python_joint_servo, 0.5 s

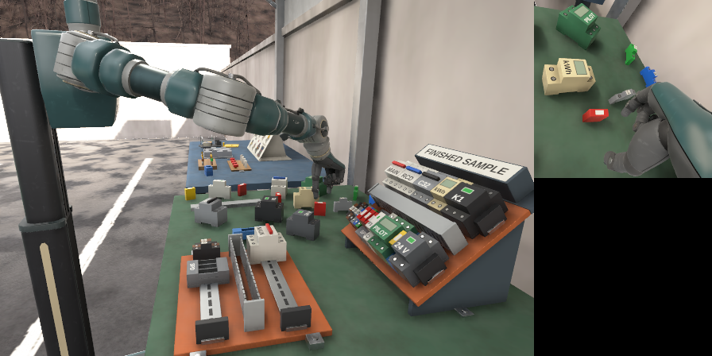R joints 71 46 -86 80 72 -42 11, 651 -177 92, -2 0 -100, 89 45 -2, 36, tips 15 12 125, 15 82 126, 6 44 74, -10 40 66, -21 39 60. Torso joints 803. Base. Camera 153 -981 390, 35 90 -27, 93 -37 0
arm.servo_j([1.236, 0.800, -1.503, 1.388, 1.261, -0.738, 0.197])
arm.gripper.move(0.036)
arm.move_thumb(0.015, 0.012, 0.125)
arm.move_index(0.015, 0.082, 0.126)
arm.move_middle(0.006, 0.044, 0.074)
arm.move_ring(-0.010, 0.040, 0.066)
arm.move_little(-0.021, 0.039, 0.060)
torso.move(0.803)
base.move(0.000, 0.000, 0.000)

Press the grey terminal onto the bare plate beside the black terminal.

arm.servo_j([1.228, 0.386, -1.419, 0.932, 0.768, -0.970, 0.973])
torso.move(0.804)
base.move(0.000, 0.000, 0.001)
